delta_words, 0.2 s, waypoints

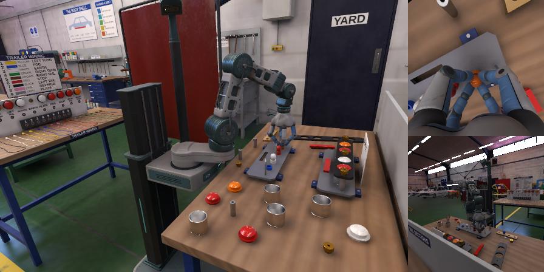R 359 467 1091, 0 100 0, 98 0 -20, 18, tips 0 -20 155, 20 0 156, 0 17 154, -17 0 154. Base. Camera 524, -2 35 94, 100 7 0

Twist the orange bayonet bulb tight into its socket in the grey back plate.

R up 4 away 1 tipaway 0 close 14t500505498i492500496m500493497r508500496 B500500500
